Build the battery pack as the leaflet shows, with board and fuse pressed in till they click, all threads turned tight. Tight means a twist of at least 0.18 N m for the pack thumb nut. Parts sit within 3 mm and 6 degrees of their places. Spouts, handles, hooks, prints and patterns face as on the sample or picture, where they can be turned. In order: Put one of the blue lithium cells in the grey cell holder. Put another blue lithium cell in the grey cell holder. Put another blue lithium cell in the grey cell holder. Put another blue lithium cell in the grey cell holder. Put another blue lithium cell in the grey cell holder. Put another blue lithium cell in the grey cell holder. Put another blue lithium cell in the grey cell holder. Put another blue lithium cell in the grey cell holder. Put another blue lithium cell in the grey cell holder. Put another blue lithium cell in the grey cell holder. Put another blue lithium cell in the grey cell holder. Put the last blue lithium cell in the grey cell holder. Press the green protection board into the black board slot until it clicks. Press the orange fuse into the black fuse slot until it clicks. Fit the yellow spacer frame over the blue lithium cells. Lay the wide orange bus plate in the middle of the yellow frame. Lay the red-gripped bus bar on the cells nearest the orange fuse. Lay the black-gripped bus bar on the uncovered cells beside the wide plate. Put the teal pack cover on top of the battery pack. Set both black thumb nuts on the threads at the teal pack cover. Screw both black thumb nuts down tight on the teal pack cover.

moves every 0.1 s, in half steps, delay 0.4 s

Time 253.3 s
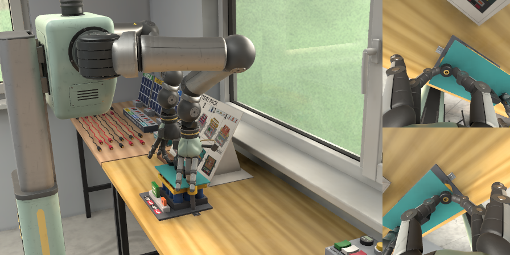C517 R492656621499600500457500410020t500479644i523588640m500517646r477589640e526548565 L475656666500600500560500420020t500520645i523415642m500483646r477410639e454545724

R502498496500610500500i500498501m500481492r500497501e501506492 L496498498500610500500r500501500
R502498496500610500500i500498501r500497501e500494503 L496498498500612500500r500502501
R502498496499602498500 L496496498500602500500r500504502
R502498496499564498500r500496502 L497496500500562500500
R502498496500524500500 L497498500500522500500
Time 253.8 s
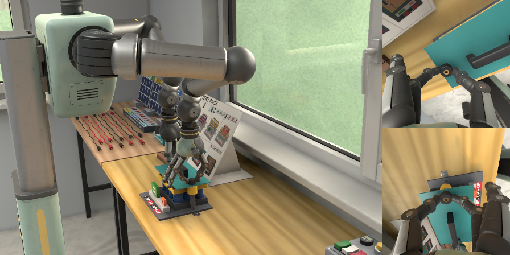C517 R492656621500600500400500492020t500480644i523581644m500517646r477584643e525553563 L475656666500600500461500408020t500520645i523412640m500482646r477415642e457540722

Lr500503501
hold
R499498498500500500500
Lr500502501
hold
